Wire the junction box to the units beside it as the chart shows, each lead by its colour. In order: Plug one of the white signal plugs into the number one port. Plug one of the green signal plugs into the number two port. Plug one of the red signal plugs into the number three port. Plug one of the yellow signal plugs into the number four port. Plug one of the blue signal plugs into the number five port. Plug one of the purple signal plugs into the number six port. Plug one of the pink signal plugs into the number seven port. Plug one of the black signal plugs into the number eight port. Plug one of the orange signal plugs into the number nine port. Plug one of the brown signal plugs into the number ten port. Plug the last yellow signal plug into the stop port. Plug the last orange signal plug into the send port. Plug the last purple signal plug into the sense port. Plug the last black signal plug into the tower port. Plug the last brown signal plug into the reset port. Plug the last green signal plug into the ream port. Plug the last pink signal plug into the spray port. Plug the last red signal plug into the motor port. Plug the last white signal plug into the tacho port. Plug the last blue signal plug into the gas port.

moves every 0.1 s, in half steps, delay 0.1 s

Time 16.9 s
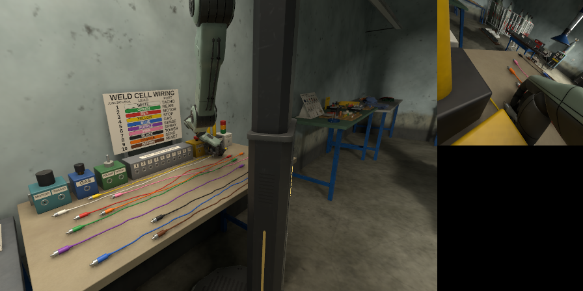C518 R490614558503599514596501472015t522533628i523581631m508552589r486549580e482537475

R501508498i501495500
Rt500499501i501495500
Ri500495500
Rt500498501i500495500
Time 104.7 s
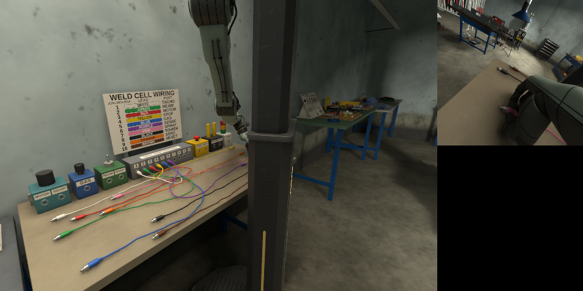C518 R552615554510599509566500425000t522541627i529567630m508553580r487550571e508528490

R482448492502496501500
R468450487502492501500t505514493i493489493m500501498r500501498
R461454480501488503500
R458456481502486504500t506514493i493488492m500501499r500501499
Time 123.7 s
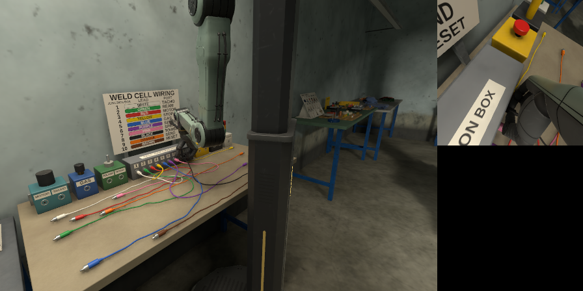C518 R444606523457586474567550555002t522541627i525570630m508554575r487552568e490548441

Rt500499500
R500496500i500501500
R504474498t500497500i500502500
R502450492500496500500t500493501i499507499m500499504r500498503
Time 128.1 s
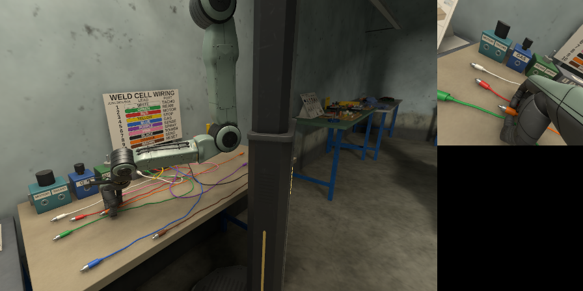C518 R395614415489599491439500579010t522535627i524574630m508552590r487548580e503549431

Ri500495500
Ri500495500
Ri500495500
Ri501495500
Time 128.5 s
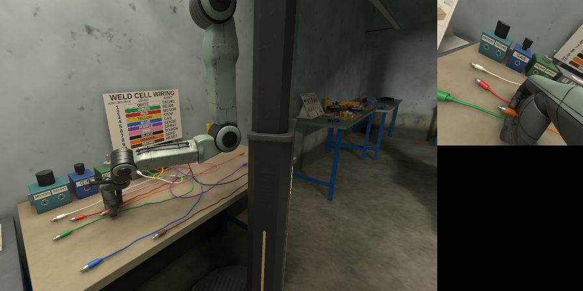C518 R395615415489599491439500579007t522534627i524569631m508552590r487548580e503549431

Ri501495500
Ri501495500
Ri500495499
Rt501503500i501496497m500500499r500500499
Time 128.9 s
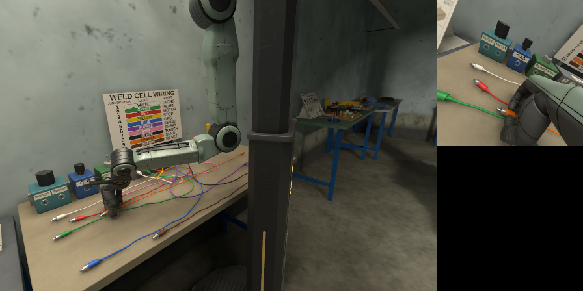C518 R395614415489599491439500579005t522534627i525565631m508552590r487548580e502549431

Rt501510498i502491494m500500496r500500497
Rt502516495i503486491r500500496
Rt502516494i503484490m500500496r500500496
Rm500500496r500500496
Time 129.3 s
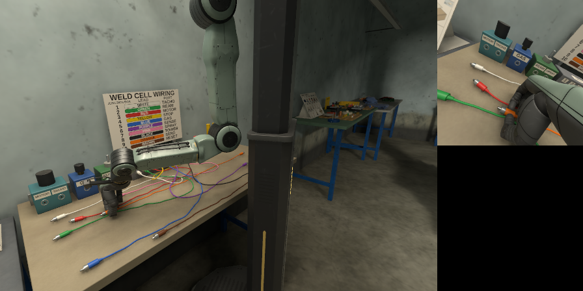C518 R395614415489599491439500579002t522538628i525564631m508552586r487548576e503549431

Rt502516493i504483490m500500496r500500497
Rm500500496r500501497
Ri504482489m500500496r500501497
hold
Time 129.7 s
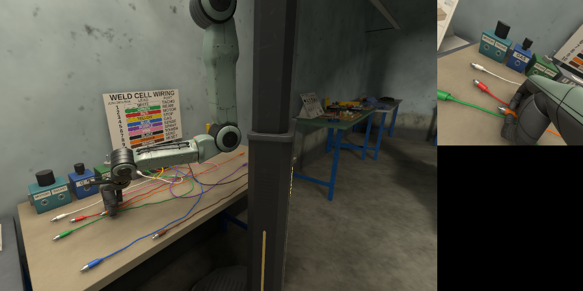C518 R395614415489599491439500579001t522538628i525564631m508553581r487549572e503549431

Rt502516493m500500496r500501497
R501492507
R503466515
R511438536498508499500t502517492m500502499r500502498
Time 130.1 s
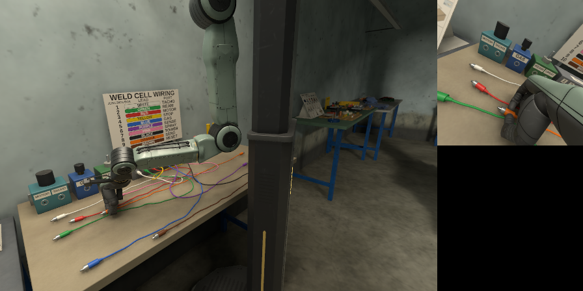C518 R395613416489599491439500579001t523538629i525564631m508553577r487550569e503549432

R524418562497516498500
R536422583494526494500
R542436593493538492500
R543450598492544491500
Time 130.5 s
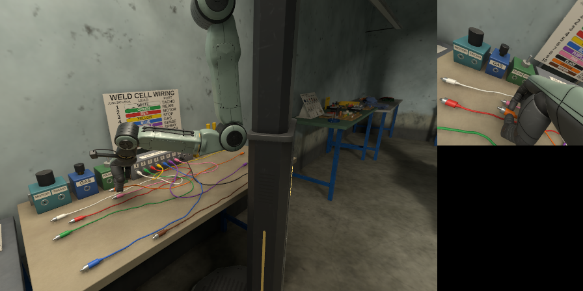C518 R401596431490599488452505588002t523538629i525564632m508554576r487552567e508548432

R544460601491546492500
R548468601491546492500
R552474599490546494500
R551482596491544495500
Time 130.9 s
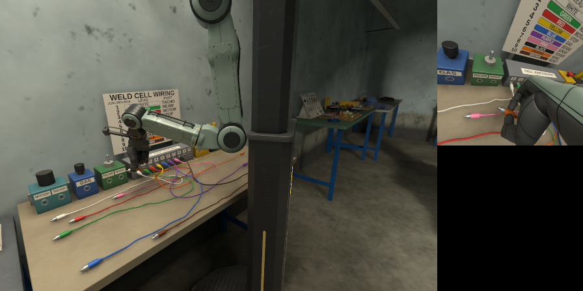C518 R411588452490598483485516598002t523538629i525564632m508554576r487552567e509548428

R551488591493542496500
R551494589492540498500
R553500588490540497500
R556504587489542499500
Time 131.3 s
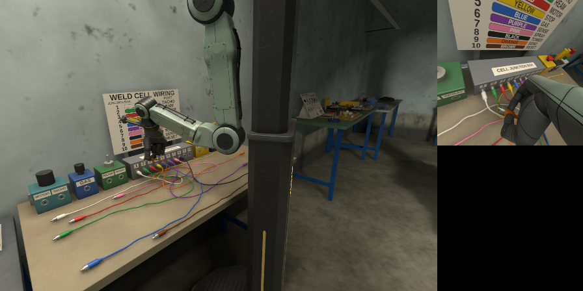C518 R422585472486596478515524596002t523538629i525564632m508554576r487552567e507548425

R557508585491542500500
R558514584493542501500
R558518584492542502500
R561524583492542502500
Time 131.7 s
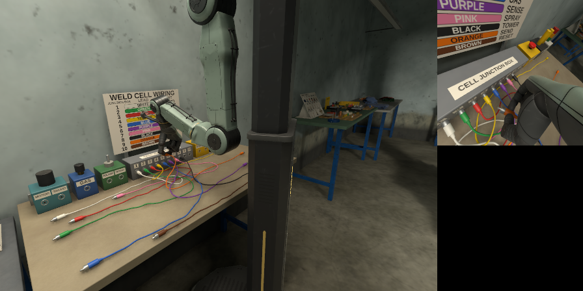C518 R434588491477594475544533584002t523538629i525564632m508554576r487552567e502549424

R565532583492542502500
R568538587493544505500
R568548587494538503500
R566556586496528502500
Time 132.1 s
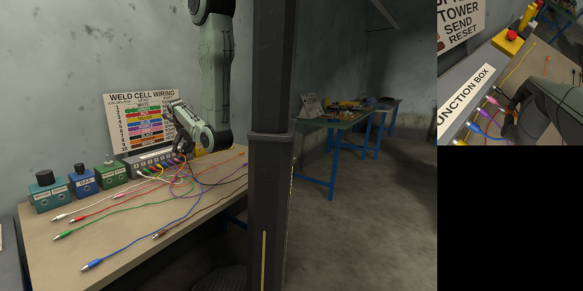C518 R448595510465591477566541563002t523538629i525564632m508554576r487552567e496549429

R550554574500518500500
R527546554501508498500
R509532533
R501514514
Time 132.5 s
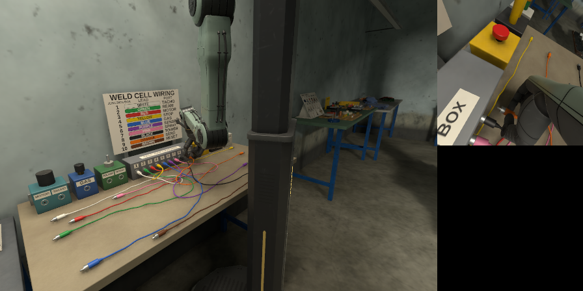C518 R456606525462590478571543555002t523538629i525564632m508554576r487552567e492549437

R501504503
hold
hold
hold
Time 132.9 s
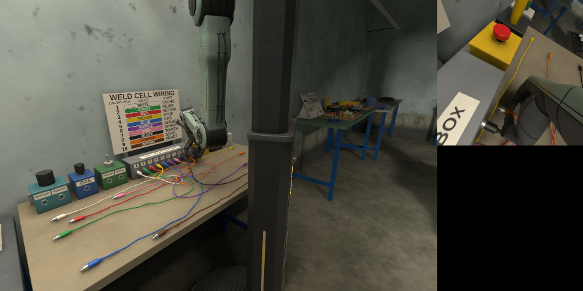C518 R456607525463590479572542555002t523538629i525564632m508554576r487552567e492549438

R492498509502496501500
R486496517503492502500
R484496516503494502500
R486498513
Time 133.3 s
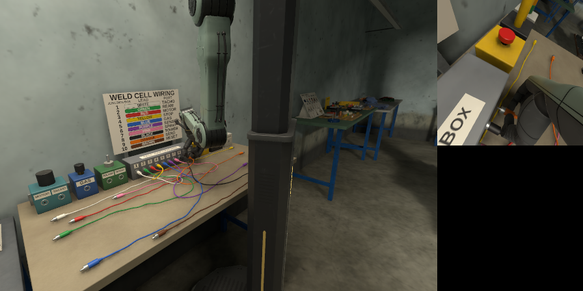C518 R454606528463590479570542558002t523538629i525564632m508554576r487552567e491548439

R491500508
R494500506
R494500506
R493500508
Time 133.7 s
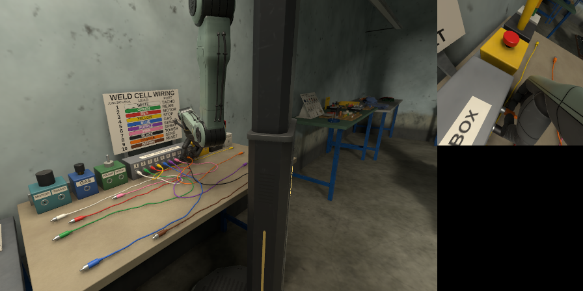C518 R453606529462590480569542559002t523538628i525564632m508554576r487552567e490548441

R492498509
R491498508
hold
hold
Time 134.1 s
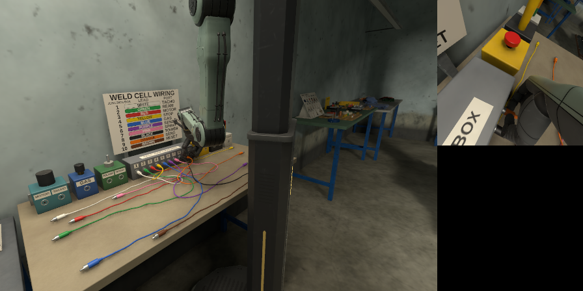C518 R452606530462590480569542559002t522538628i525564632m508554576r487552567e490548442

hold
R490498510
R485498514
R484496516
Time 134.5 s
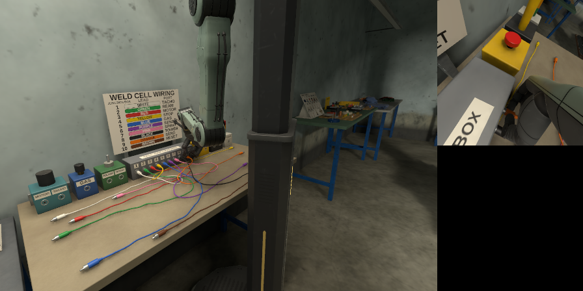C518 R452606530462590480569542558002t521538628i525564632m508554576r487552567e490548442

R485498514
R487498511
hold
hold
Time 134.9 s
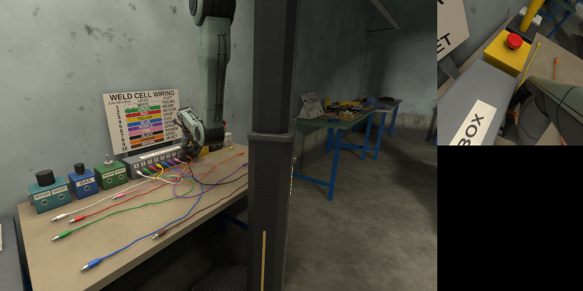C518 R451606531462590480569542558002t521538628i525564632m508554576r487552567e489548444

hold
hold
R494498503
R498498499
R502500497
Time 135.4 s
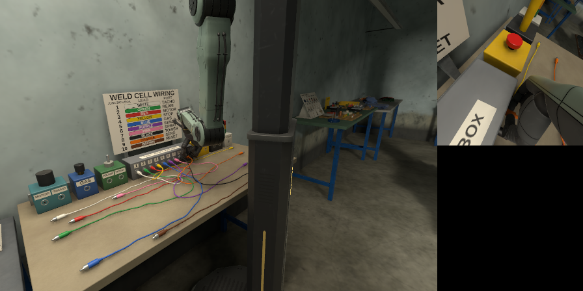C518 R451606531462590480569542558002t521538628i525564632m508554576r487552567e489548443

R504500493
hold
hold
hold
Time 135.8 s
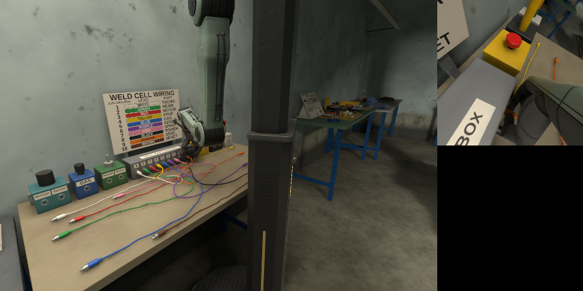C518 R451606531462590480569542559002t523538628i525564632m508554576r487552567e490548442

R501500498t500509496i502490494
Rt500501500i500499500
R500500500t500499500i500501500
hold
Rt500499499i500500499
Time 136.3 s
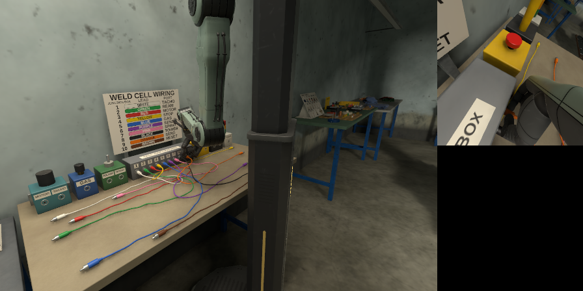C518 R451606531462590480569542559004t522537629i525566632m508554576r487552567e490548443

R498496499t500499499i500501499
R496476491t500495500i499505499m500500501r500500501
R487456479t500493500i499512498m500499506r500498505
R462450449501496498500i499513497m500500507r500498506
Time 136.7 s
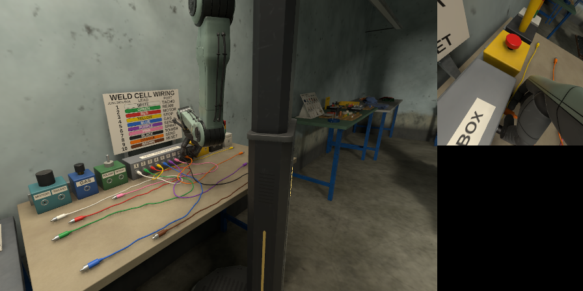C518 R451604530462590480569542559008t522535628i524570633m508555576r487552567e490548442

R438454419499492497500t500499500i499508498m500500507r500499506
R430464400500486496500t500502500i500501500m499499506r500499507
R431474394501480494500t500503500m499499505r500499506
R439482396502474492500t500503500m500499504r500499504
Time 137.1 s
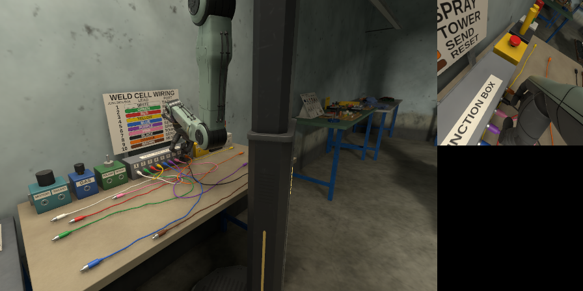C518 R440594514466592479567539563017t522531628i523581630m508554585r487550575e491549435

R446488400502470492500t500503500r500499502
R452490402504468493500m500500502
R460494404506468494500i500499500
R465496404506466494500
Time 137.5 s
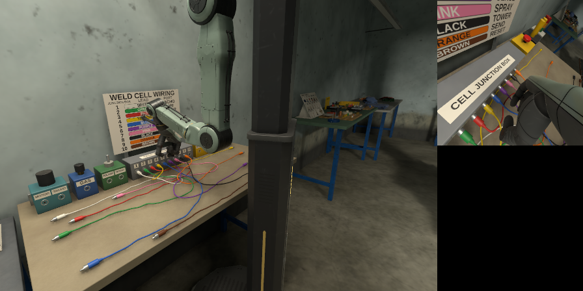C518 R429591492477595477555532577012t522534628i523579630m508553589r487548579e496549429

R468496406506466494500
R473498406506468494500
R476500408506466497500
R483502409505466499500
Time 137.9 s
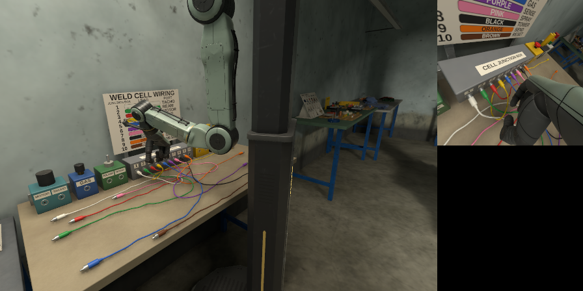C518 R423590471488597479535524590012t522535628i523578630m508553590r487548580e502549427

R486502407505466499500
R490502409505466499500
R495504412507466499500
R497504413506468501500
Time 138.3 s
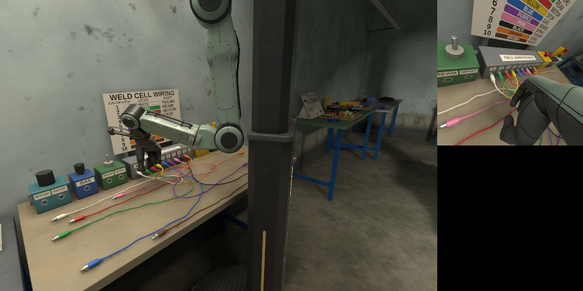C518 R420590451495598484512517598012t522535628i523578630m508553590r487548580e508548428

R504504412503468502500
R508506413503466502500
R510506414504466505500
R515508414504466505500
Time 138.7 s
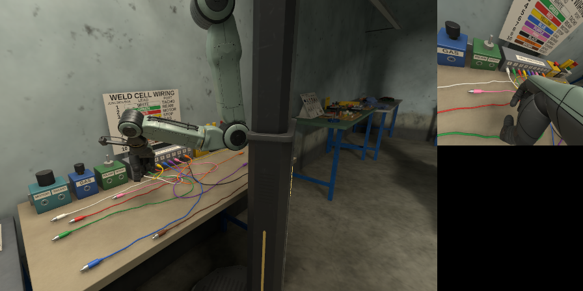C518 R421591432497599489487511599012t522535628i523578630m508553590r487548580e512548434

R520508417502466504500
R524510417501464505500
R529510420501466505500
R532510424501466505500
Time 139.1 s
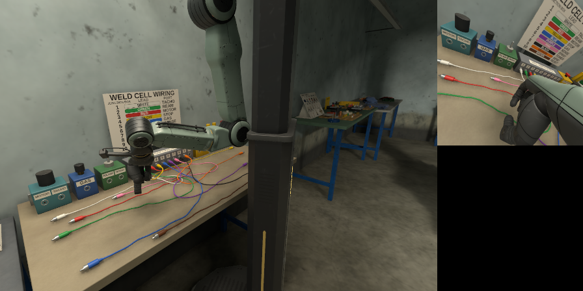C518 R425593413495600492462505592012t522535628i523578630m508553590r487548580e513547441

R539512428499466506500
R545512433497468505500
R548514435497470505500
R556516447498476503500
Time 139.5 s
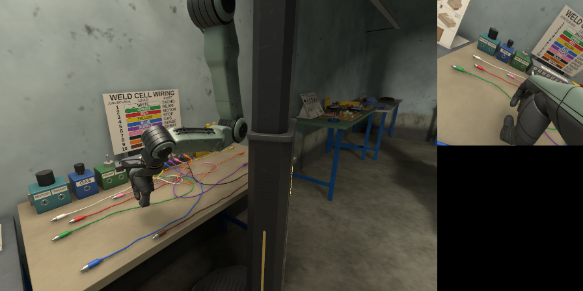C518 R434595397492599492440501580012t522535628i523578630m508553590r487548580e511546449

R565520463498482503500
R568522474497486501500
R563526483498490499500
R552532493
